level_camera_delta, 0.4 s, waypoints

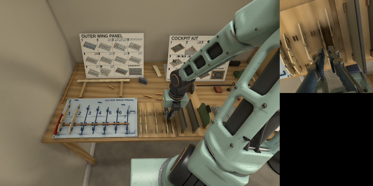R 148 607 332, -1 100 0, 100 1 1, 13. Base. Head -1 52. Camera 1536, 0 78 62, 100 0 0

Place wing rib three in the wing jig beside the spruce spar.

R525499500500500499500
